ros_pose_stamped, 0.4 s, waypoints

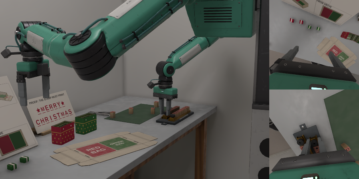R 355 -376 42, 0 0 -100, 94 -35 0, 27. L 593 303 234, 0 0 -100, 0 -100 0, 110. Base. Camera -117 1284 486, 35 -92 -19, -94 -35 -1
right_pose: {position: {x: 0.3546, y: -0.3758, z: 0.0415}, orientation: {x: 0.822, y: 0.569, z: 0.000, w: 0.002}}
right_gripper: {position: 0.0267}
left_pose: {position: {x: 0.5934, y: 0.3027, z: 0.2341}, orientation: {x: -1.000, y: 0.000, z: 0.001, w: 0.000}}
left_gripper: {position: 0.1100}
base: {forward: 0.0000, left: 0.0000, turn_left: 0.000}

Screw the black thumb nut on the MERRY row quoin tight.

right_pose: {position: {x: 0.3502, y: -0.3725, z: 0.0418}, orientation: {x: 0.583, y: 0.812, z: 0.000, w: 0.001}}
left_pose: {position: {x: 0.5933, y: 0.3029, z: 0.2342}, orientation: {x: -1.000, y: 0.000, z: 0.000, w: 0.000}}
